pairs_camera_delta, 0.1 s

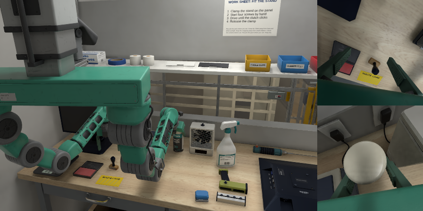R 122 175 1587, 27 50 82, 92 12 -38, 65. L -284 245 1483, 3 94 35, 99 1 -10, 104. Base. Camera 831, -3 -94 -35

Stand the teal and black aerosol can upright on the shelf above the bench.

R: position x=-1 y=-1 z=-2 rotation rx=-0.1 ry=-0.1 rz=+0.1 grip=-14 | L: position x=+0 y=+0 z=+0 | base forward=+0 left=+0 turn_left=+0.0
